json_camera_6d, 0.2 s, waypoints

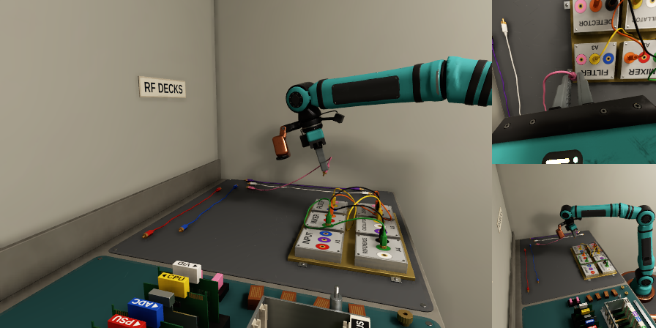R 245 7 987, 32 94 14, -16 19 -97, 12. Base. Camera 342, -1 -98 -19
{"arm": {"position": [0.245, 0.007, 0.987], "rotation": [0.936, -0.285, -0.209, -0.157, 0.192, -0.969], "gripper": 0.012}, "base": [0.000, 0.000, 0.000]}

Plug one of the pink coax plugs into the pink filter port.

{"arm": {"position": [0.256, 0.018, 0.975], "rotation": [0.857, -0.455, -0.241, -0.167, 0.197, -0.966], "gripper": 0.000}, "base": [-0.001, 0.000, 0.000]}
